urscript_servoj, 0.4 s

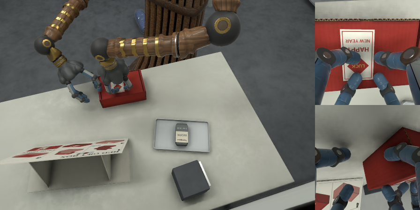R joints 26 15 -37 73 52 -79 -113, 626 -25 57, 0 69 -73, -44 65 61, 86, tips 0 -53 179, 52 0 179, 0 54 179, -52 0 179. L joints 39 53 -108 93 60 -81 64, 530 84 97, -17 -1 -99, -99 -2 17, 38, tips 0 30 179, 30 0 179, 0 -28 178, -30 0 179. Torso joints 591. Base. Camera 956 562 992, -41 -26 -87, -54 84 0
servoj([0.4505, 0.2534, -0.6490, 1.2695, 0.9130, -1.3809, -1.9750]) # right
rq_move(142) # right
set_thumb([0.000, -0.053, 0.179]) # right
set_index([0.052, 0.000, 0.179]) # right
set_middle([0.000, 0.054, 0.179]) # right
set_ring([-0.052, 0.000, 0.179]) # right
servoj([0.6813, 0.9336, -1.8932, 1.6308, 1.0523, -1.4187, 1.1209]) # left
rq_move(205) # left
set_thumb([0.000, 0.030, 0.179]) # left
set_index([0.030, 0.000, 0.179]) # left
set_middle([0.000, -0.028, 0.178]) # left
set_ring([-0.030, 0.000, 0.179]) # left
set_torso([0.591])
set_base([0.000, 0.000, 0.0000])

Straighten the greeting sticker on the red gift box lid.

servoj([0.4624, 0.2436, -0.6538, 1.3372, 0.8669, -1.4141, -1.9370]) # right
rq_move(177) # right
set_thumb([0.000, -0.052, 0.179]) # right
set_index([0.053, 0.000, 0.179]) # right
set_middle([0.007, 0.027, 0.171]) # right
servoj([0.7247, 0.9850, -1.9191, 1.8180, 1.0169, -1.5115, 1.2580]) # left
rq_move(201) # left
set_middle([0.000, -0.031, 0.180]) # left
set_base([0.000, 0.000, 0.0003])
